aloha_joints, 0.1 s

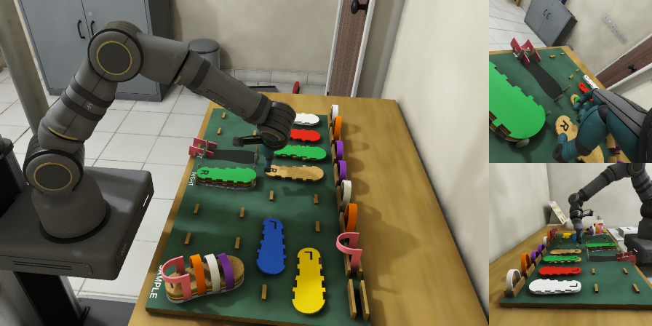R joints -22 30 -13 94 52 62 -107, 469 197 65, -2 1 -100, -1 100 1, 30, tips 13 10 91, 13 69 92, 5 36 62. Torso joints 461. Base. Camera 488 -570 650, -8 79 -61, 99 10 1
[-0.385, 0.520, -0.230, 1.643, 0.903, 1.080, -1.869, 0.38, 0.013, 0.010, 0.091, 0.013, 0.069, 0.092, 0.005, 0.036, 0.062, 0.461, 0.000, 0.000, 0.000]

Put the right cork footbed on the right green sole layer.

[-0.370, 0.707, -0.222, 1.365, 0.891, 1.120, -1.790, 0.38, 0.012, 0.009, 0.091, 0.013, 0.069, 0.092, 0.005, 0.037, 0.062, 0.461, 0.000, 0.000, 0.000]
